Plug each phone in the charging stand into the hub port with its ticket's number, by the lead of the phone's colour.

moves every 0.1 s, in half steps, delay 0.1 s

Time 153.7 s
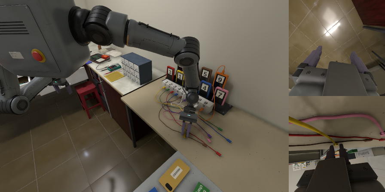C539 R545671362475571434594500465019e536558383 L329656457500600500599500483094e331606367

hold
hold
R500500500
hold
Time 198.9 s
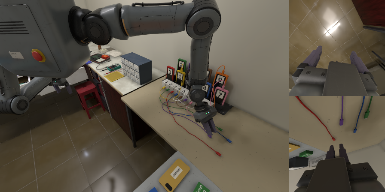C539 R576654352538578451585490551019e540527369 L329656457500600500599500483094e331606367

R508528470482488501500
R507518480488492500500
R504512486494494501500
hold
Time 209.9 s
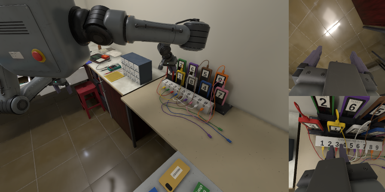C539 R543625465538589525581481444019e540542382 L329656457500600500599500483094e331606367

R526510410470482508500
R526510410470482508500
R528510409469482506500
R526510410469482506500
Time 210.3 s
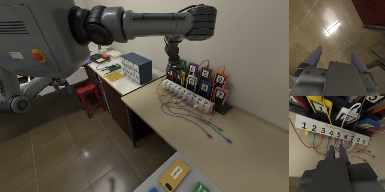C539 R549627445531595509589475461019e541531374 L329656457500600500599500483094e331606367

R527514412467482507500
R528518414467482507500
R531524417470482508500
R532530419469482506500
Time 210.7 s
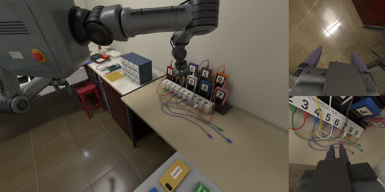C539 R555630426525596490594474481019e540525371 L329656457500600500599500483094e331606367

R533536421469482506500
R532542424469482506500
R535542424469482506500
R535542424469482506500
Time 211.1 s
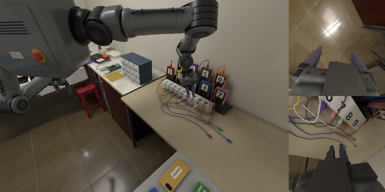C539 R562639408522593471597477500019e540527372 L329656457500600500599500483094e331606367

R536542426471482505500
R536542426471480505500
R534542427469480506500
R534544427469482506500
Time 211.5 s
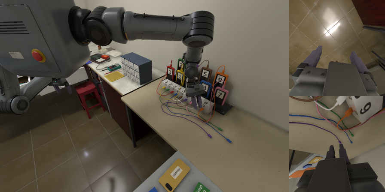C539 R569648391523586454597485519019e540535374 L329656457500600500599500483094e331606367

R531544433471484505500
R529542439474484506500
R524536449477486504500
R519528461483488503500e493534516
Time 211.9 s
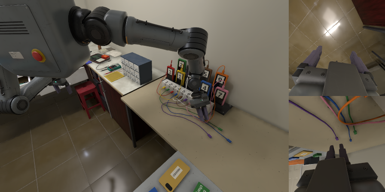C539 R576657377524575439594496533019e539548377 L329656457500600500599500483094e331606367

R513520474489492502500
R510512485493494500500
hold
hold
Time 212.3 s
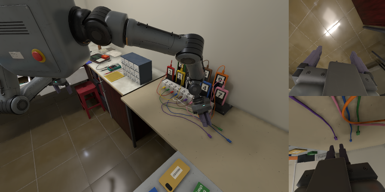C539 R578661371527570434592500538019e538554379 L329656457500600500599500483094e331606367

R500500500
R500500500
hold
R501504497
R504512491
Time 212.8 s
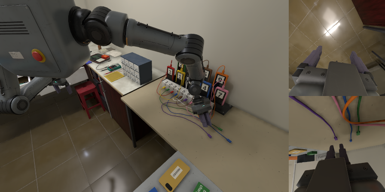C539 R578661371527571435592500538019e538554379 L329656457500600500599500483094e331606367

R506520483499502503500
R509526476
R512530472500502500500
R511532471
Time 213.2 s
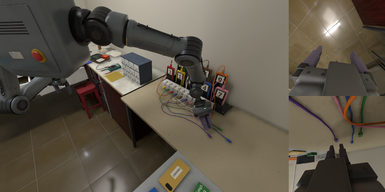C539 R579665368526571434593501538019e537557380 L329656457500600500599500483094e331606367

R509526476
R508520482
R506514487
R502508492
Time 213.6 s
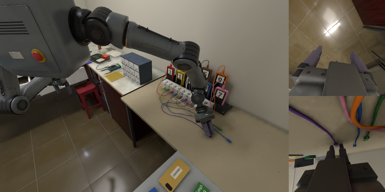C539 R581671363526571434593501537019e535561380 L329656457500600500599500483094e331606367

R501504497
hold
hold
R500504500500500500482
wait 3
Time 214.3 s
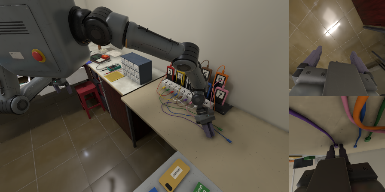C539 R582672362526570434593501537018e535561380 L329656457500600500599500483094e331606367

hold
hold
hold
hold
R496494498504504500500
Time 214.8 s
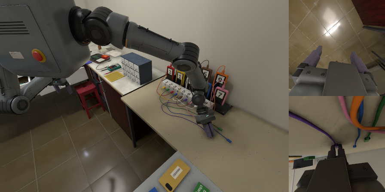C539 R582672362526570434593500537012e535562380 L329656457500600500599500483094e331606367

R492482498509506499500
R487464505514508496500
R478452518519512496500
R462452534525516495500
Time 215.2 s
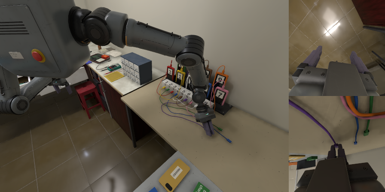C539 R580667363525575439595495532012e537554376 L329656457500600500599500483094e331607367

R446456550529518495500
R434462562531518494500
R431466568531518494500
R434468573531520494500
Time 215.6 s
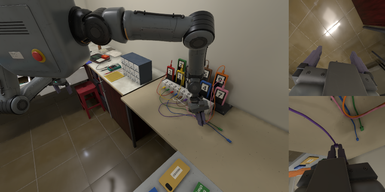C539 R568657374522586453597484518012e540536372 L329656457500600500599500483094e331606367

R438468576531520494500
R449464579531518494500
R461460580531518494500
R478456582529518495500
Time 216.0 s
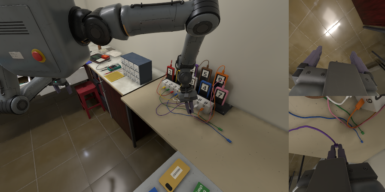C539 R556649391522593471597477499012e540524371 L329656457500600500599500483094e331606367

R490450587531518494500
R501446590531518494500
R509444590531518494500
R512442588531518494500
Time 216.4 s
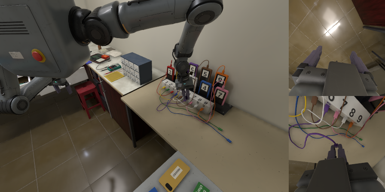C539 R554638410525596490594474480012e539516369 L329656457500600500599500483094e331606367

R513440590531518494500e495486487
R513440590531518494500e496496486
R513440590531518494500
R513440590530518492500
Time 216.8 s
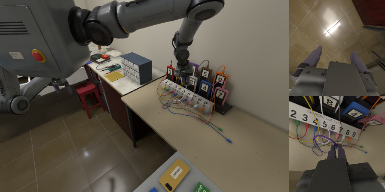C539 R557625430530595509589476461012e538512366 L329656457500600500599500483094e331607367

R513442590530518492500
R517446589531518494500
R522450589531518494500
R529462590530518492500
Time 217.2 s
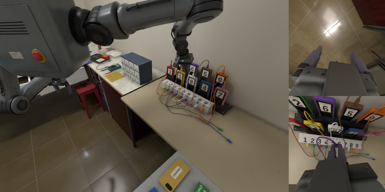C539 R561612450538589525581482444012e538515366 L329656457500600500599500483094e330607367

R535472588530518492500
R544484588530518492500
R551496584530518492500
R550506573526514494500
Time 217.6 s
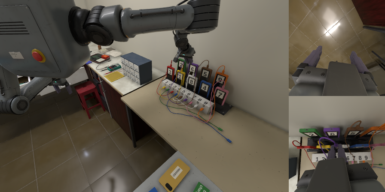C539 R570607469547580538571491430012e540524371 L329656457500600500599500483094e330607367

R544512560520512495500
R535516544514508496500
R526518533510506497500
R518516519505502497500
